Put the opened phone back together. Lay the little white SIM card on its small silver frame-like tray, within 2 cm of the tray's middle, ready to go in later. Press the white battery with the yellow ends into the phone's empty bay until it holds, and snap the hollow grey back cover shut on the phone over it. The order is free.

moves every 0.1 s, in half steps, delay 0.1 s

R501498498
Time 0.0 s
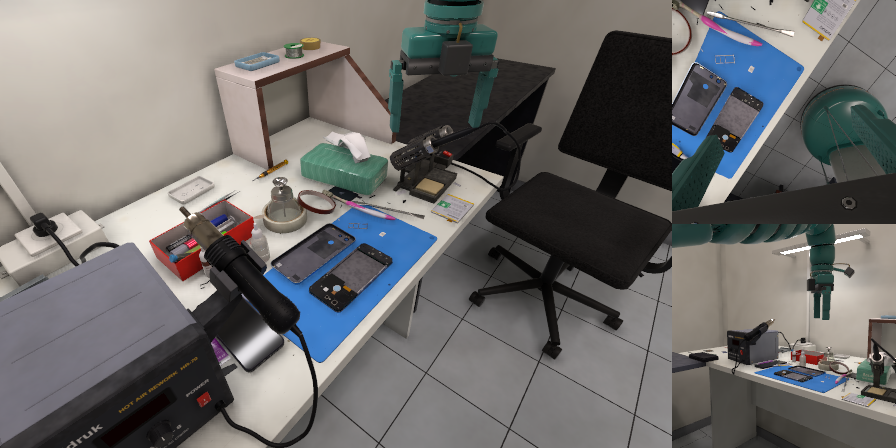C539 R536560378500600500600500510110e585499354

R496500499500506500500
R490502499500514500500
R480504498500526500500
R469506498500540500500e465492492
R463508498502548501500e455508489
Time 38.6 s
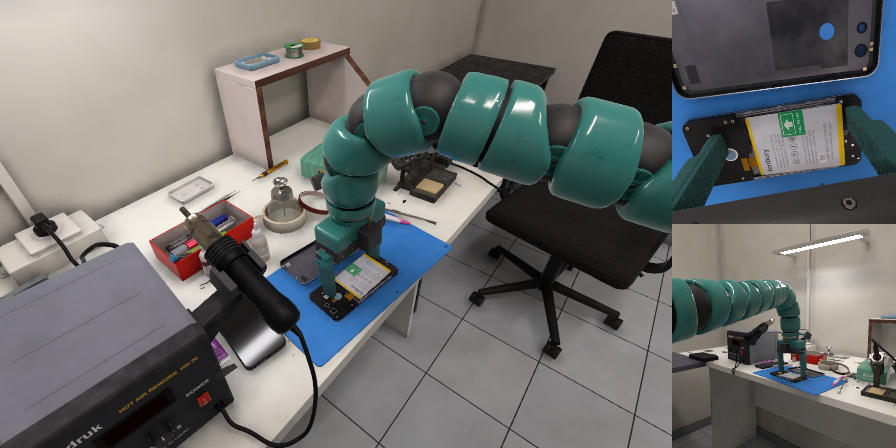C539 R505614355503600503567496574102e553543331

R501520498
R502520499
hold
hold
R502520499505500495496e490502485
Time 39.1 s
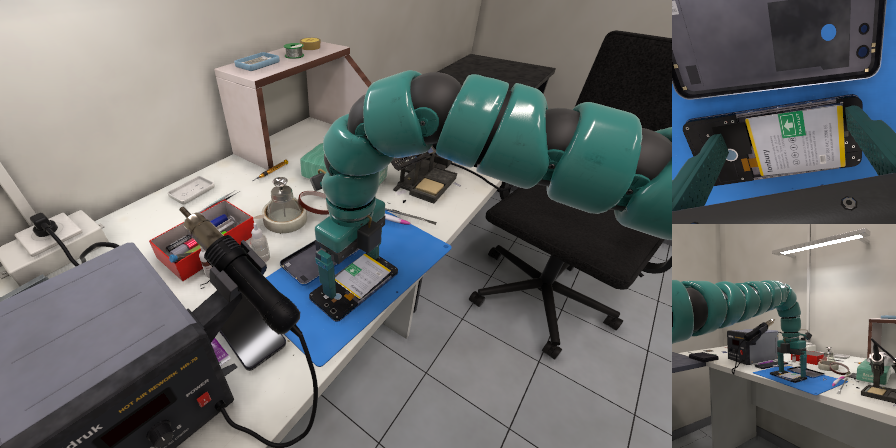C539 R505615355502600502567497575101e553544331

R502520499505500495491
R501522496
R502522499505502495490
R501522496
R500522494506500493491
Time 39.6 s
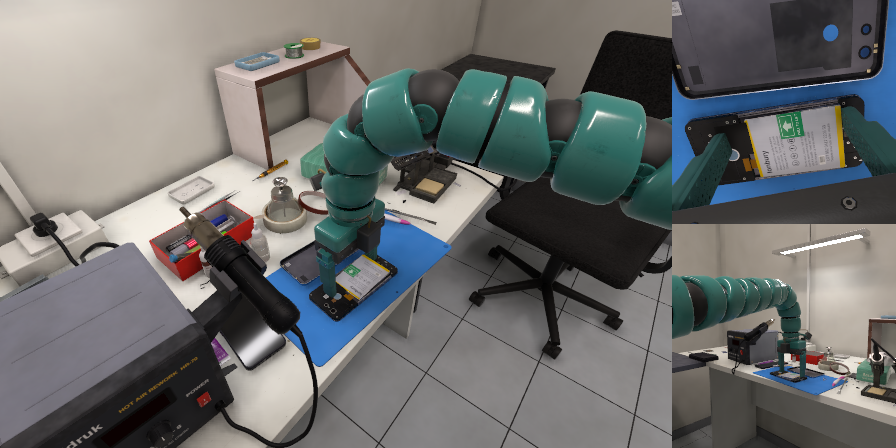C539 R505615355501600502567498574094e553541331

R498522491
R497522489
R497522489
Re483494472
R497522489505500495504
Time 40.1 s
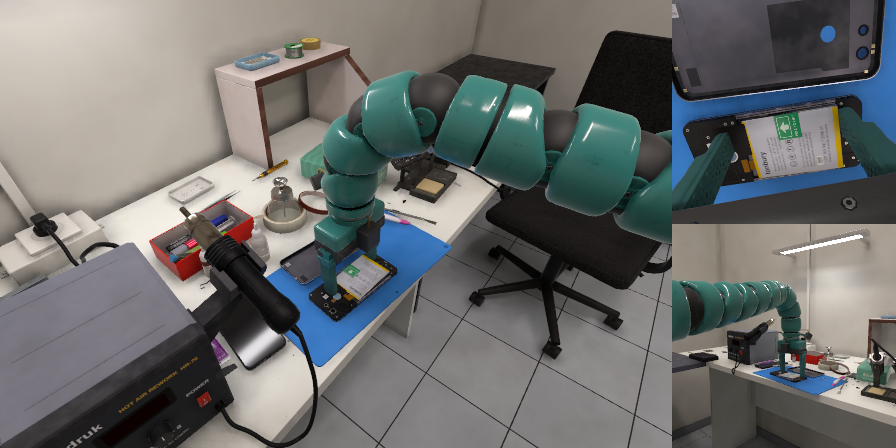C539 R505615355502600502567497574091e552544330

hold
hold
R499522489504500495500
hold
hold
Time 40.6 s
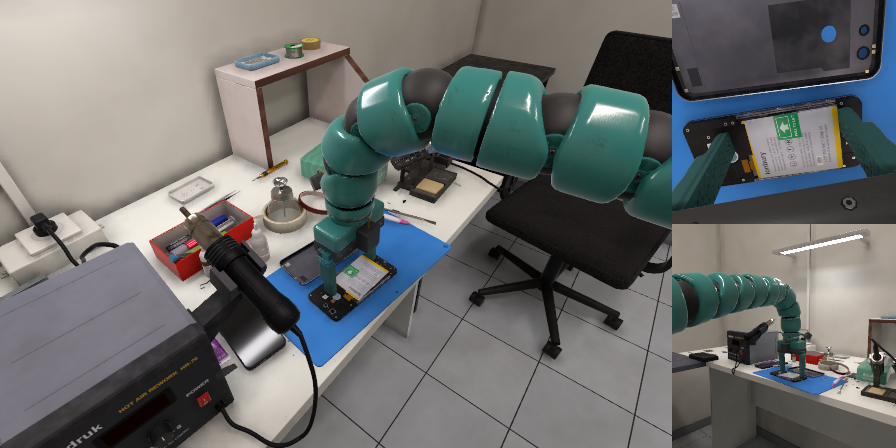C539 R505615355502600503567497574090e551539328

R499522489504502495490
R499522487
R497522487504504495500
hold
hold
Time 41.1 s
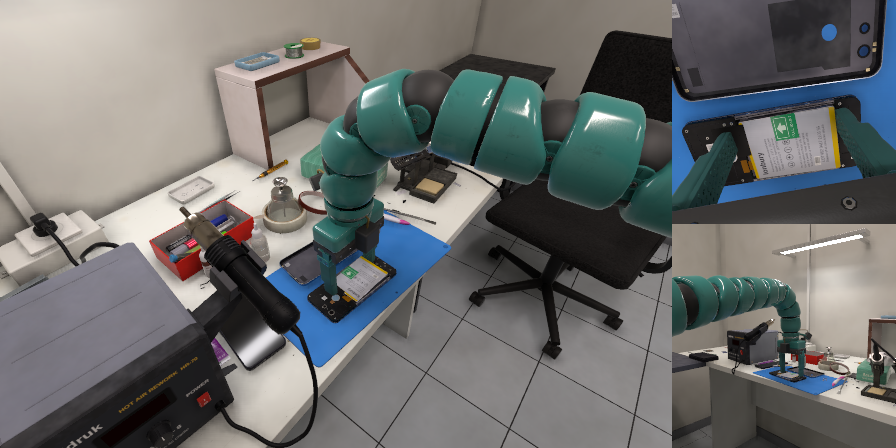C539 R504615355502600502568497573085e551540328

R497524487
R497522487503502497500
R497522489503502497505
hold
hold
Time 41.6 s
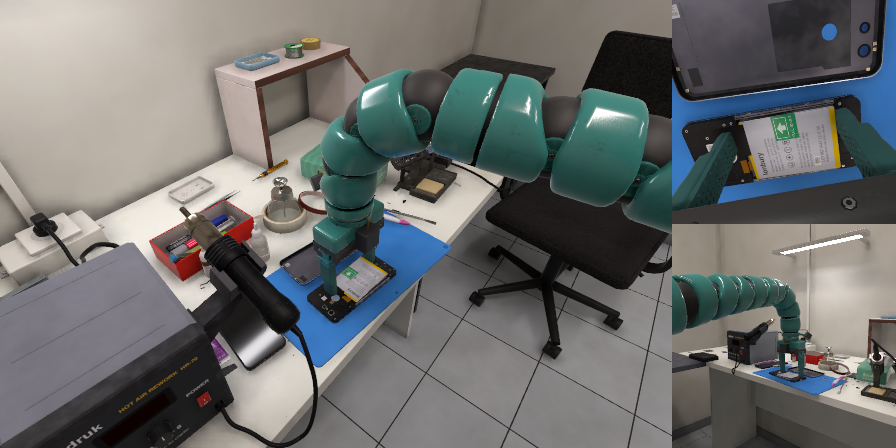C539 R504615355502600502568497573085e551540328

hold
R499522489
hold
hold
R499518489
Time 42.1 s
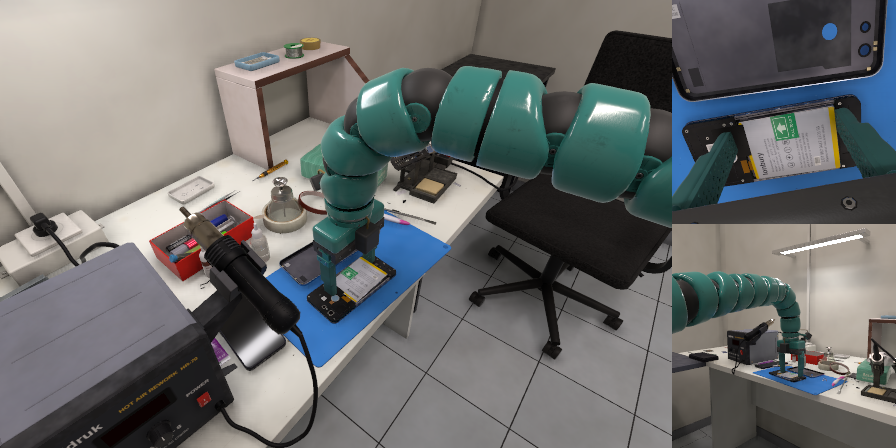C539 R504615354502600502568497573085e551539328

R500514492
R502506492
R504498495503502497490
R505490495499506502460
R507480496496508505460
R507476498496506505460e518460518
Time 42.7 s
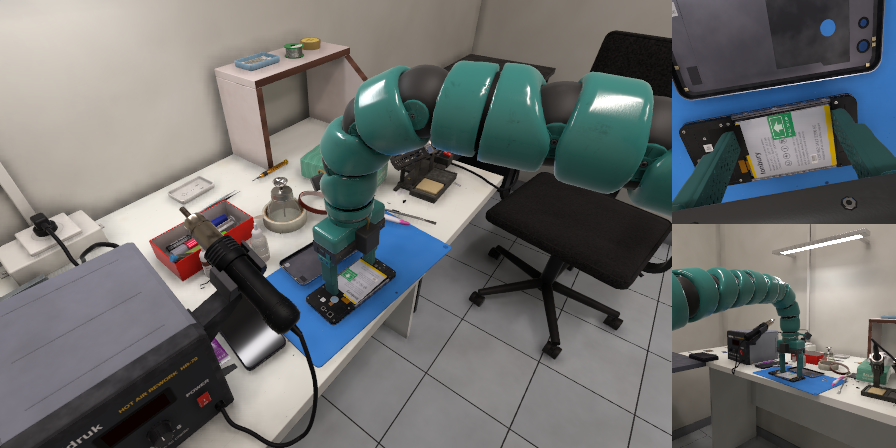C539 R505614354502600502570497571079e551535328

R513488499499502504473e522480525
R527502501498500499500e526490524
R525506499e520498516
R513504497e514504510
hold
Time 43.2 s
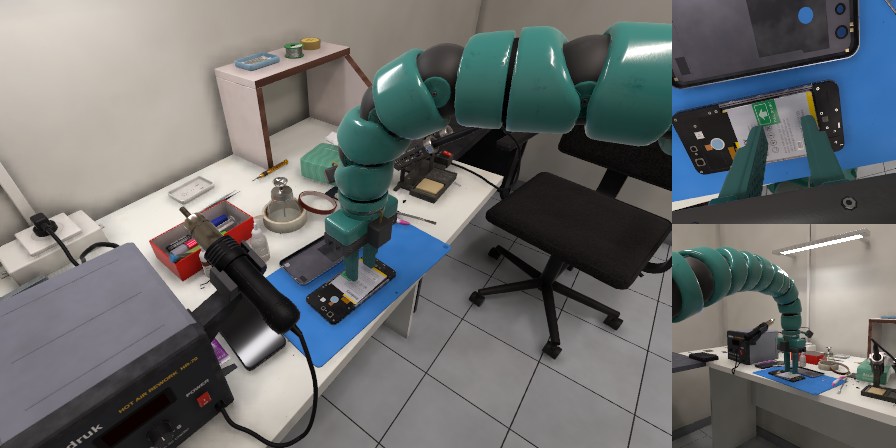C539 R509612354500600500572500570030e556528332

hold
hold
R501502498
R501506498e505514505
R501510498e506528510
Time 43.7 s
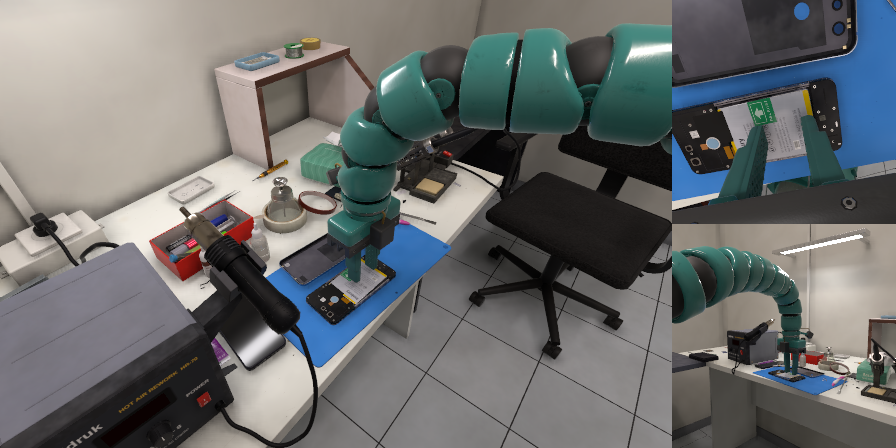C539 R509613354500600500572500570030e557529333

R500512500502500501500e506530508
R502512499e505524505
R501510498e507522506
R501512498e506528508
R501512498e506530508
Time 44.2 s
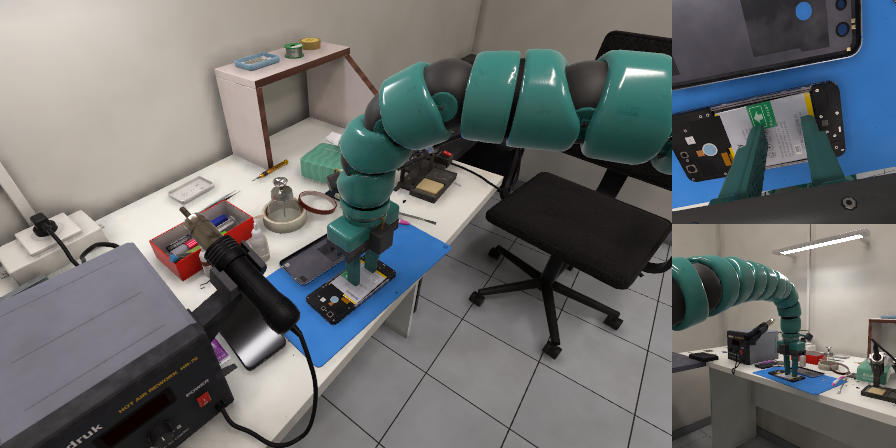C539 R509615354500600501572500570030e559534334

R502512499e505522505
Re499510502
hold
hold
R501508498
R500502500e501518502
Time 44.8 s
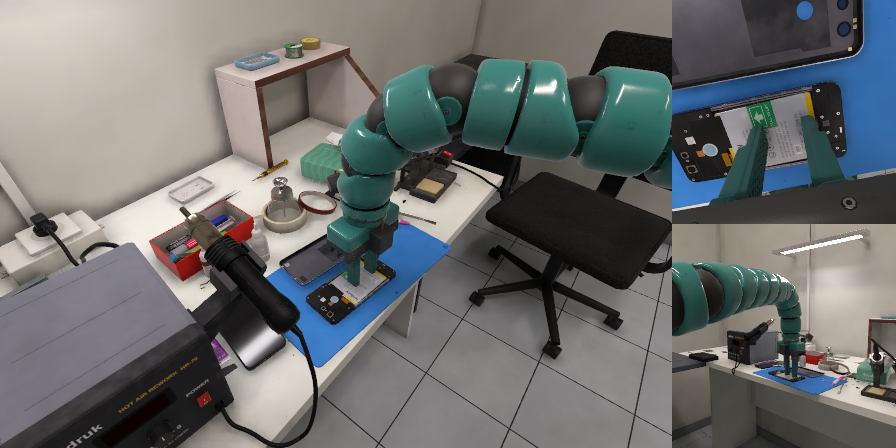C539 R509615354500600501572500570030e560538335

R495492509503500503500
R488482521507502506540
R477472537511502512500e500514506
R468470547515502515500e500532506
R468476553515502515500
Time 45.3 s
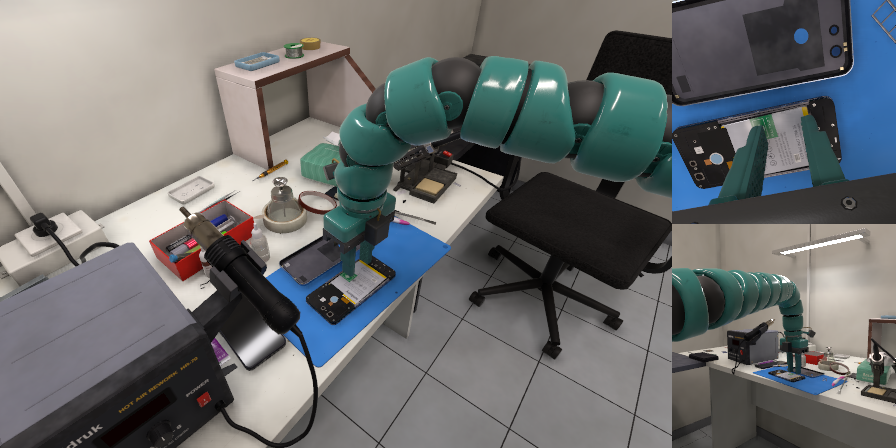C539 R506612358496600505572500569034e560540336

R469482550515502515500e495498505
R477488539513500512500e496506501
R484492527510500509500
R492496512
hold
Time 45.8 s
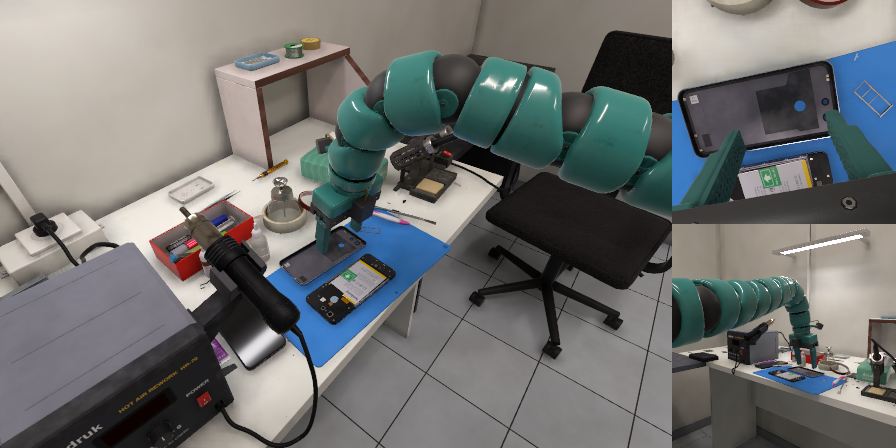C539 R499608370485598516573500568070e559542337

hold
Re498512499
hold
hold
hold
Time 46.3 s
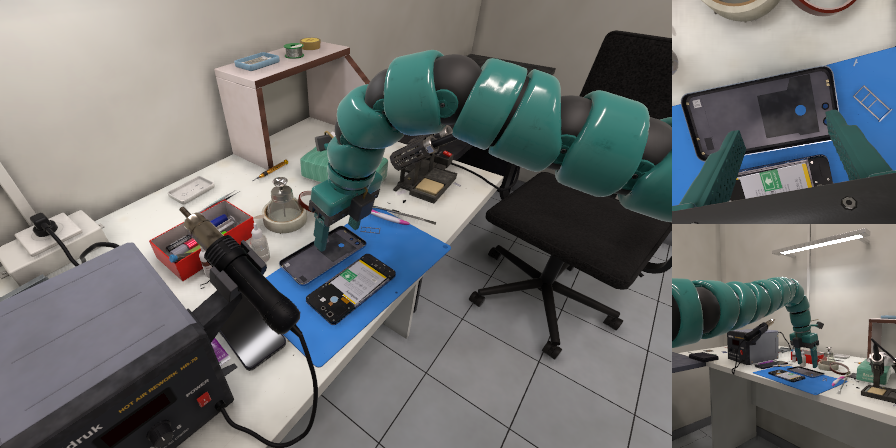C539 R499607370485597516573500568070e559543337

hold
hold
R500496500
hold
hold
hold
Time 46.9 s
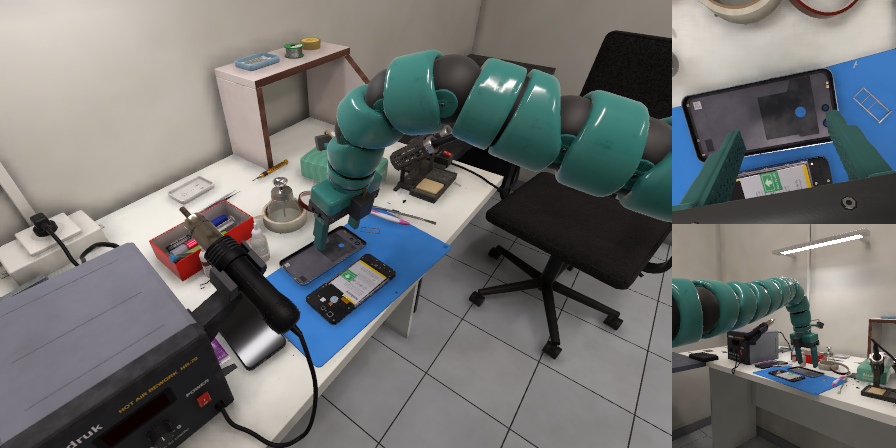C539 R498607371484597516573500568070e559543337

R510500501499500498470
R522500504497498497500
R541500509493496494500
R557502512491494489500
R567504515487494486500
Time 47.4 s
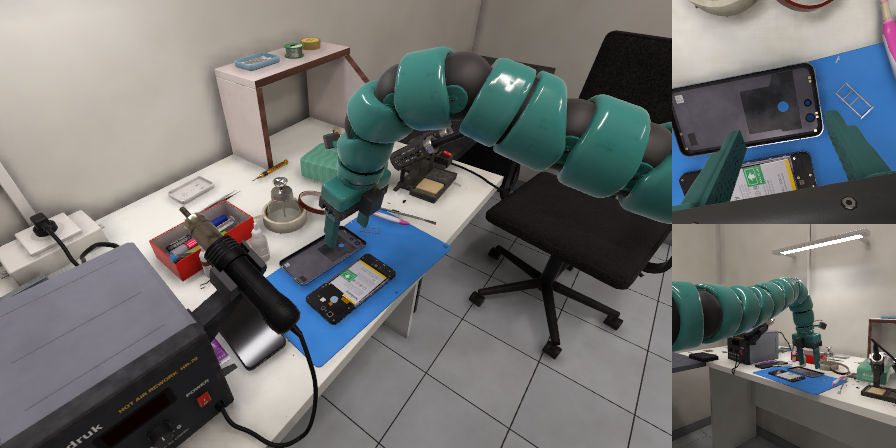C539 R505607372487598513572500570058e562545339

R572504516487494486500
R572508516487494486500e540472542
R565512512487494488500e536466541
R551516510491496489500e525488530
R528520504493496494500e510492515
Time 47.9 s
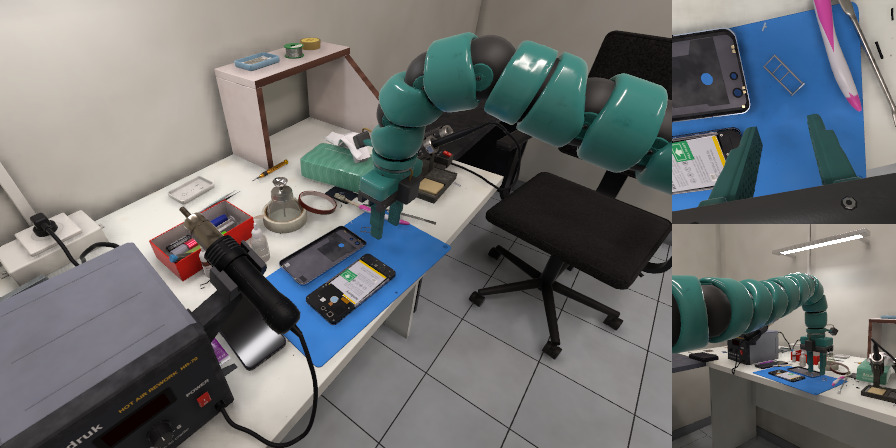C539 R522609377498600502568500573040e571543349

R515520500
R506514500
hold
hold
hold
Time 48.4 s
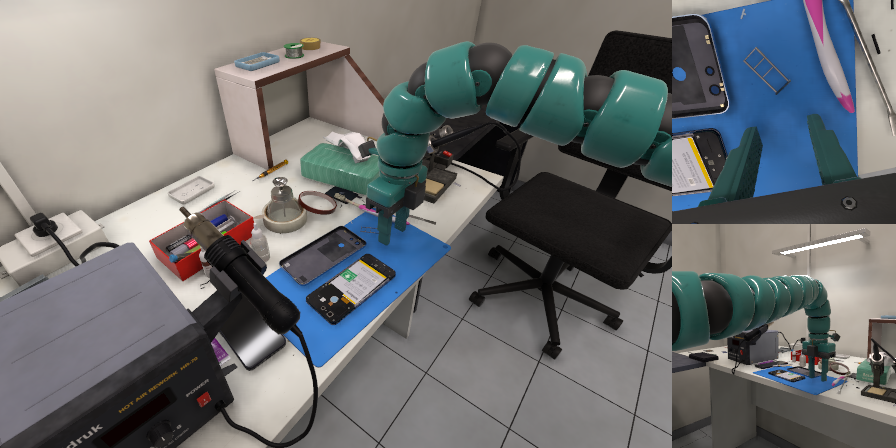C539 R524613378500600500567500574040e573543351

hold
hold
R501500496
R501502496
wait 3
R501504498
R501508498
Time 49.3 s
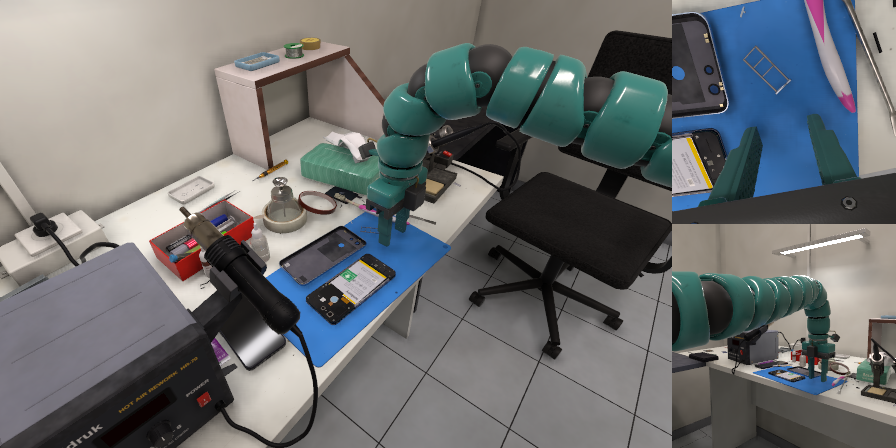C539 R524614377500600500567500574040e573543351

R501512498
R501514498
R504510495500502500500
R507506491500504500500
R512506489500506500500
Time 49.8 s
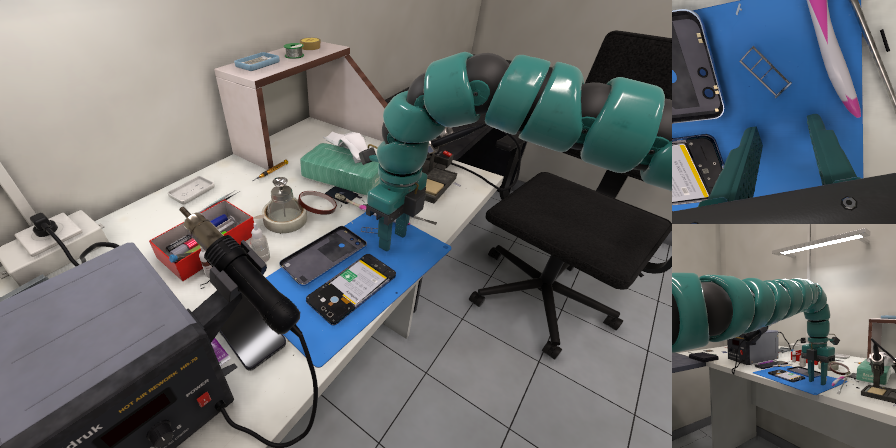C539 R525617377500600500568500574040e573545351

R516506486500508500500
R517506484500508500500
R517506484500508500500
R518506482498508499500
R518506482498508499500
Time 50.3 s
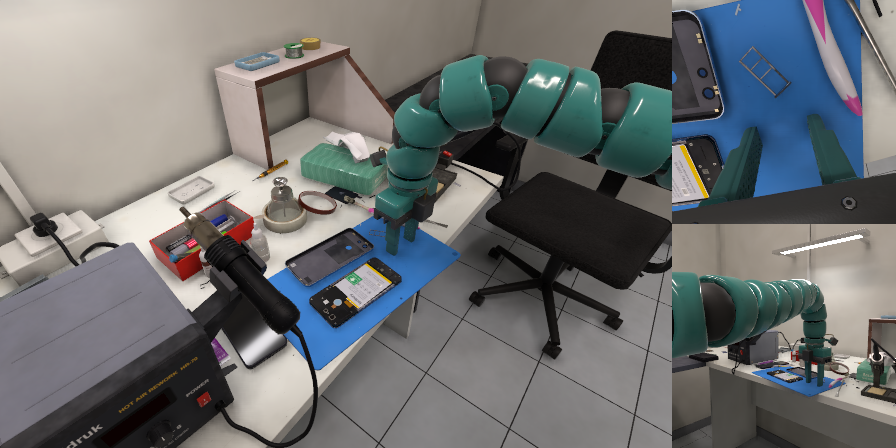C539 R528617374500600501573500569040e578546350

R517506484500508500500
R515506483500508500500
R513506485500506500500
R509506490500504500500
hold
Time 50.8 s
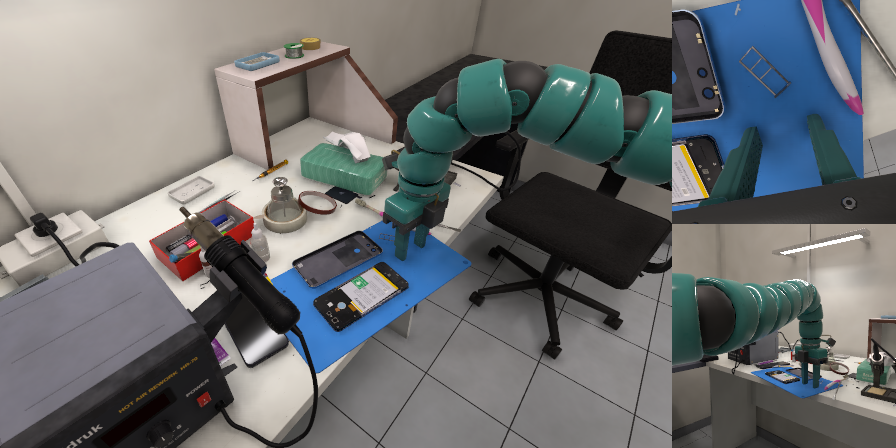C539 R532617370500600501577500564040e582548349

hold
Re500484506
hold
hold
hold
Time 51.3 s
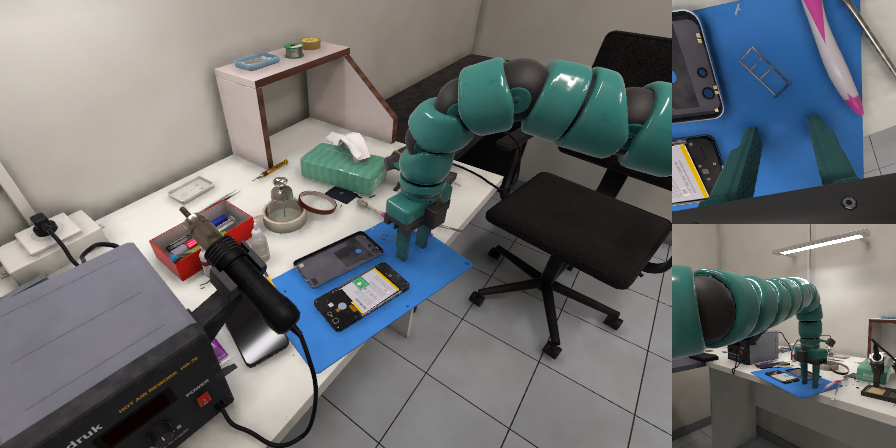C539 R532617370500600500577500564040e583546349

hold
R501502498
R501498498
R501490498
R499480498499494502540
R490472499501480504540
R481472503500466506540
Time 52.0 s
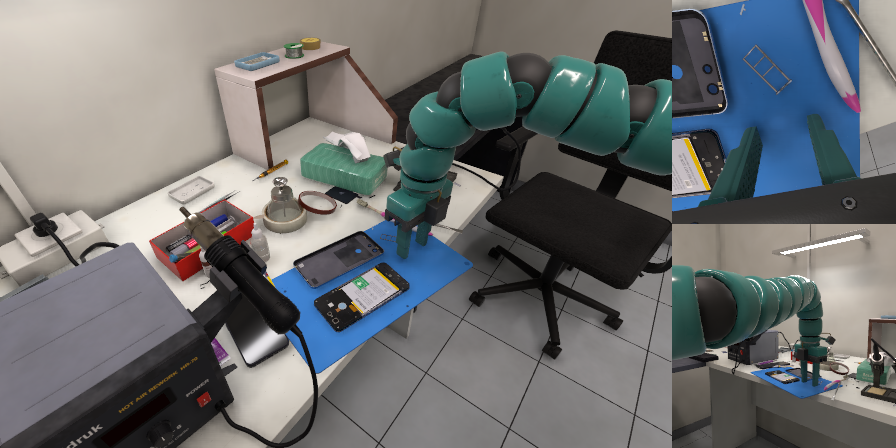C539 R532614370499600500575501566040e583545349

R470476504502446509540
R463484504503428511540
R457490505503416513529
R455492506502410515500
R455494504502408515500
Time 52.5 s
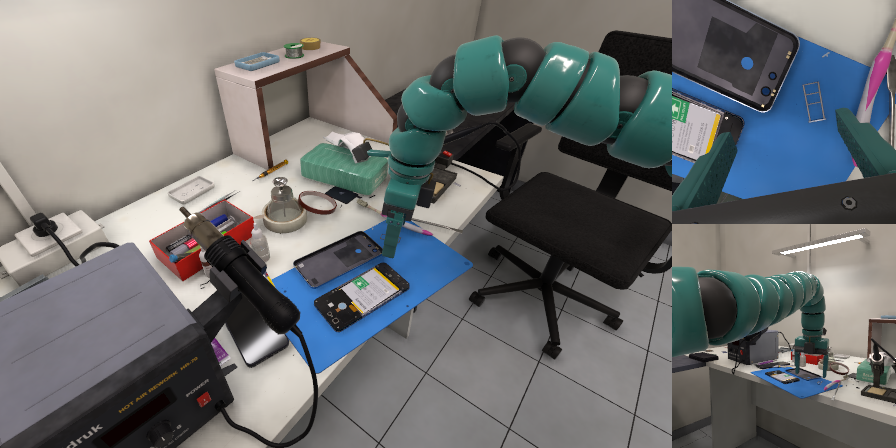C539 R523609371490599498523505597086e580543351

R455494504504410516500
R460494503504420516500
R468492503503434513500
R479494502502452509500
R485496500502470507500
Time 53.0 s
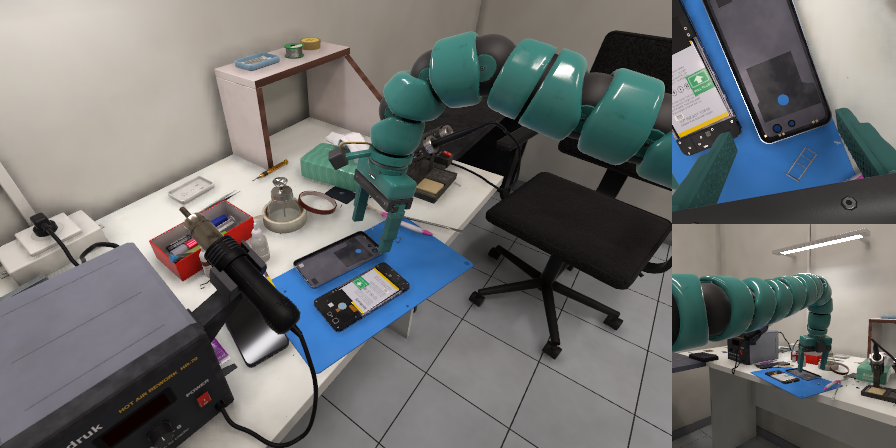C539 R513608373482598488453502588086e573543353

R492498498501486502500
hold
hold
hold
hold
hold
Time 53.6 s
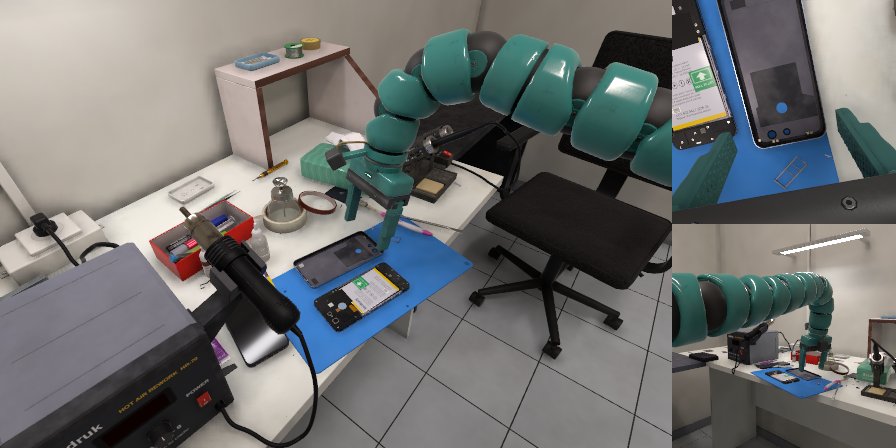C539 R511608373481597487445501583086e570541353

hold
R502500499
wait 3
R499508498502500501493
R497520497
R495524495501500498500
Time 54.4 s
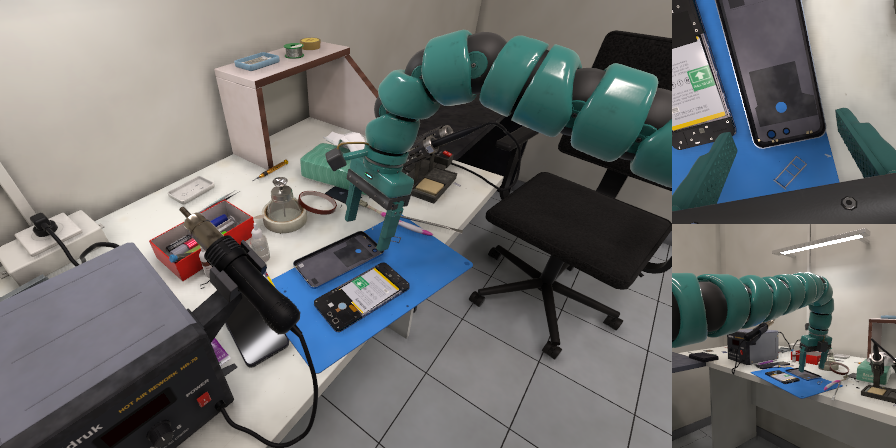C539 R511609373481597488445500584086e571542353

R495522495
R499512498502500499500
hold
hold
R501498498
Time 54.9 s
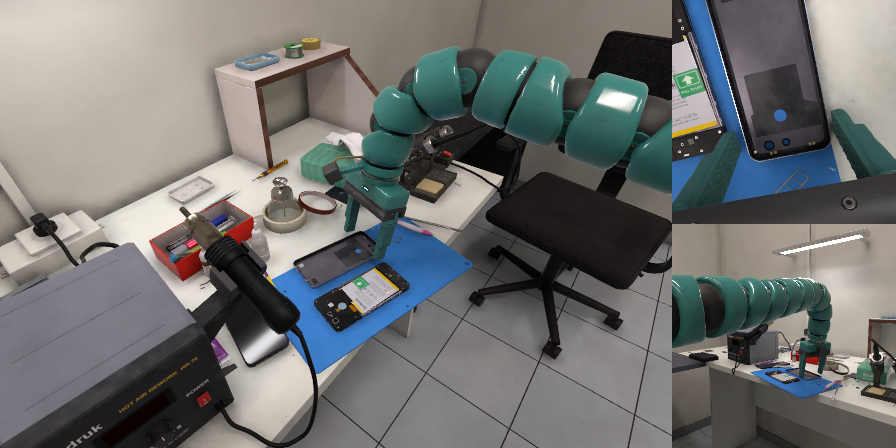C539 R510613373483598488445500583079e569543352

hold
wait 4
R500498500
hold
hold
R501498498
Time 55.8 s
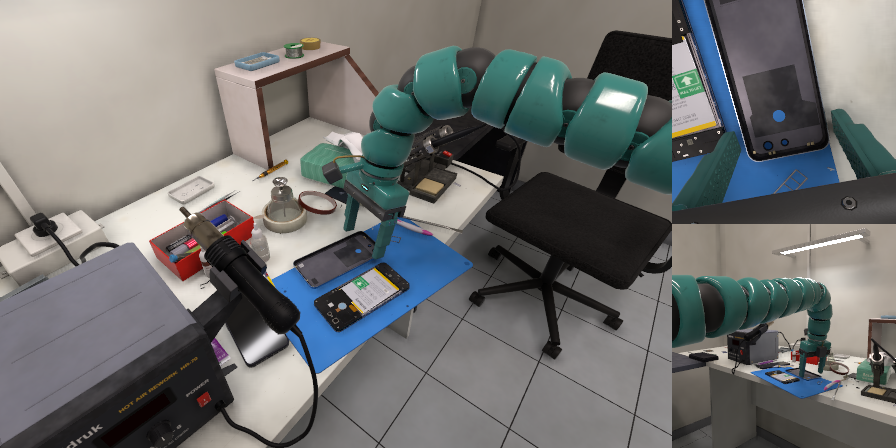C539 R510613373482598488445500584079e568543352

hold
hold
R501500498
R501504496
R501508496
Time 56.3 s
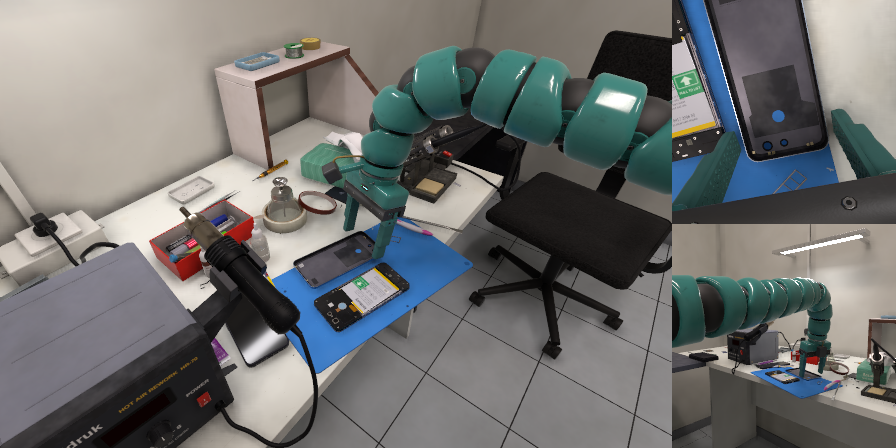C539 R510614373482598488445500583079e568544351

R501510498
R501508498
R501506498
hold
hold
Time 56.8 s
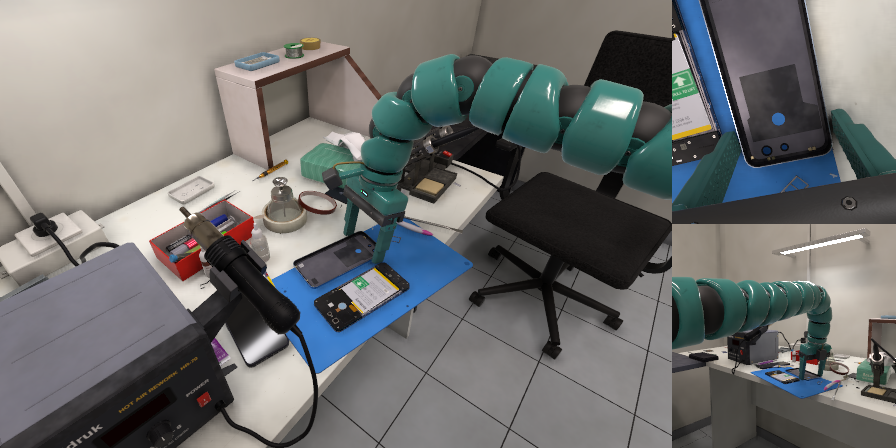C539 R510616373483598488445500583079e568545351

R501498498500500500493
hold
hold
hold
hold
R502498499502500501497
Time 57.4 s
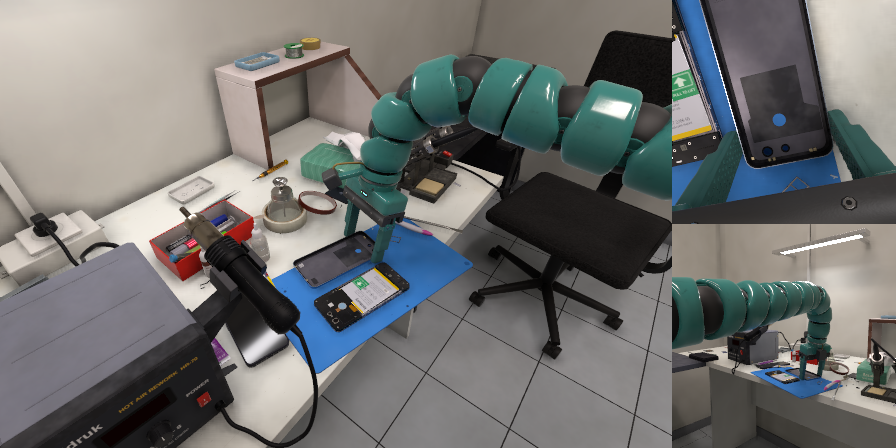C539 R510616373483598488445500583074e568545351

hold
R501498498500500500500
hold
hold
hold
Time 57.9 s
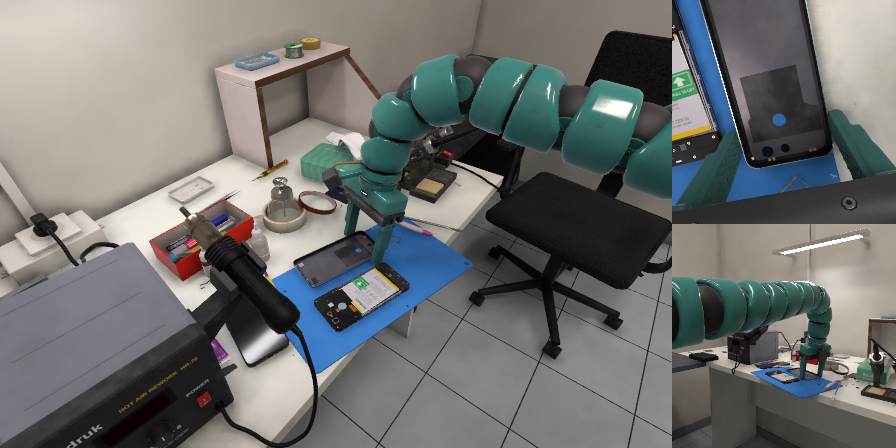C539 R510616373483598489445500584074e568545351

R503490497500500500496
R505480495502500499508
R506466493505496495500
R506456493511490491500e488474482
R505452491521482483500e468466460
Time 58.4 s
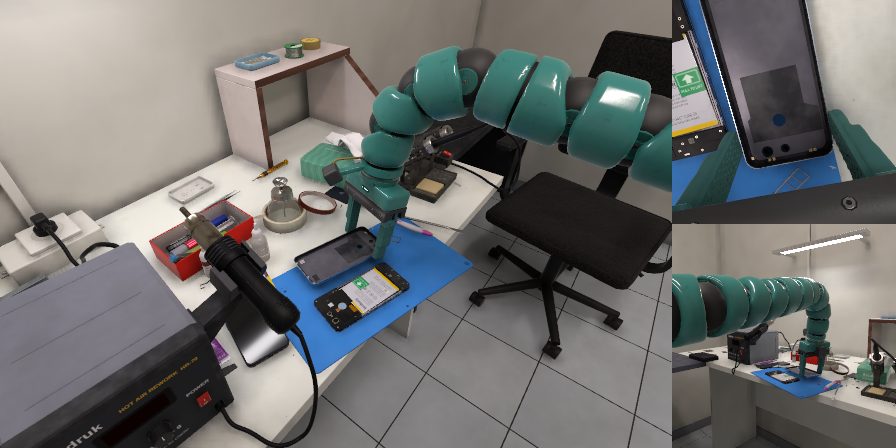C539 R511611372485598491443499582074e568541350

R505452491532474476500e451450438
R501450490537470471500e437446420
R501450490540470468500e441464413
R503454490540470468500
R504456493540468468500
